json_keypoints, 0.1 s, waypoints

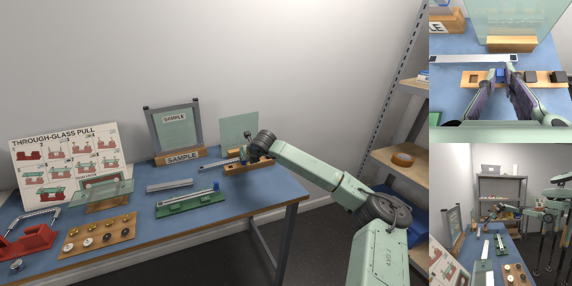R 871 -240 76, 68 -14 -72, -20 -98 0, 16. Base. Camera 251 178 616, 78 -35 -52, -45 -89 -8
{"arm": {"points": [789.4, -223.2, 161.9, 874.9, -221.9, 75.8, 867.7, -257.5, 75.7]}, "base": [0.0, 0.0, 0.000]}

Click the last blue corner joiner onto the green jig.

{"arm": {"points": [785.8, -165.6, 192.5, 869.1, -171.6, 105.8, 865.2, -191.5, 105.7]}}
